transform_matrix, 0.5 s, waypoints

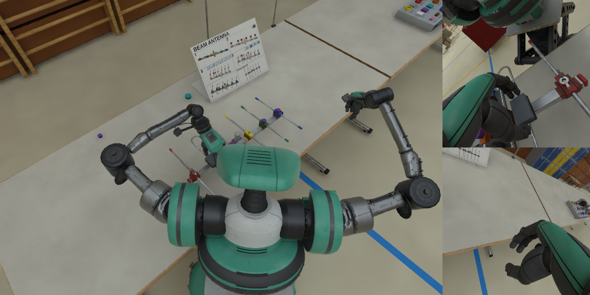R 580 -406 240, 0 -1 -100, 100 -1 0, 27, tips 15 26 124, 24 68 125, 6 68 125, -10 40 66, -22 39 60. L 404 152 132, 0 -1 -100, 70 71 -1, 58, tips 15 -10 124, 24 -83 125, 6 -83 125, -10 -40 65, -21 -39 59. Base. Camera -281 60 1157, 59 5 -81, 6 -100 -2
right matrix: 0.005 1.000 0.000 0.580 1.000 -0.005 -0.009 -0.406 -0.009 0.000 -1.000 0.240; gripper: 0.027; thumb: 0.015 0.026 0.124; index: 0.024 0.068 0.125; middle: 0.006 0.068 0.125; ring: -0.010 0.040 0.066; little: -0.022 0.039 0.060
left matrix: -0.713 0.701 -0.001 0.404 0.701 0.713 -0.007 0.152 -0.004 -0.006 -1.000 0.132; gripper: 0.058; thumb: 0.015 -0.010 0.124; index: 0.024 -0.083 0.125; middle: 0.006 -0.083 0.125; ring: -0.010 -0.040 0.065; little: -0.021 -0.039 0.059
base: 0.000 0.000 0.000

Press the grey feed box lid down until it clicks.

right little: -0.021 0.039 0.059
left matrix: -0.713 0.701 -0.001 0.387 0.701 0.713 -0.007 0.137 -0.004 -0.006 -1.000 0.149; index: 0.024 -0.082 0.125; ring: -0.010 -0.041 0.066; little: -0.021 -0.040 0.059
